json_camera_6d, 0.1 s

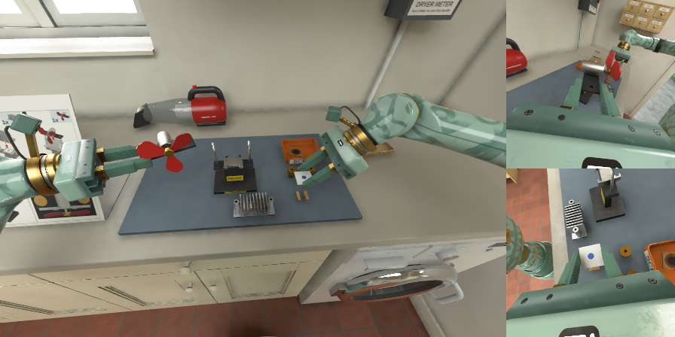R 128 16 460, -66 55 50, -8 -72 69, 39. L -216 -24 376, 87 -24 42, 47 63 -62, 32. Base. Head -5 46. Camera 1353, 0 -70 -72
{"right": {"position": [0.128, 0.016, 0.460], "rotation": [-0.745, -0.420, -0.518, -0.076, -0.719, 0.691], "gripper": 0.039}, "left": {"position": [-0.216, -0.024, 0.376], "rotation": [0.118, -0.740, -0.662, 0.471, 0.628, -0.619], "gripper": 0.032}, "base": [0.000, 0.000, 0.000], "head": [-0.080, 0.802]}

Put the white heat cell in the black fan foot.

{"right": {"position": [0.101, -0.019, 0.439], "rotation": [-0.744, -0.421, -0.519, -0.078, -0.717, 0.693], "gripper": 0.000}, "left": {"position": [-0.216, -0.024, 0.376], "rotation": [0.116, -0.740, -0.662, 0.471, 0.628, -0.620], "gripper": 0.000}, "base": [0.000, 0.000, 0.000], "head": [-0.080, 0.801]}
